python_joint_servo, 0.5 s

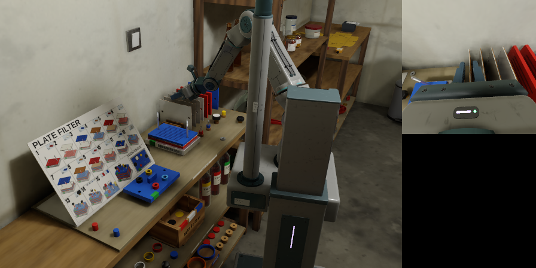R joints -46 39 5 109 -40 -30 21, 426 560 167, 24 83 -50, 96 -28 0, 18. Torso joints 528. Base. Camera -1087 77 833, 85 20 -48, 23 -97 0
arm.servo_j([-0.807, 0.672, 0.085, 1.900, -0.696, -0.532, 0.360])
arm.gripper.move(0.018)
torso.move(0.528)
base.move(0.000, 0.000, 0.000)

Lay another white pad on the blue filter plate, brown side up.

arm.servo_j([-0.821, 0.695, 0.072, 1.900, -0.662, -0.550, 0.335])
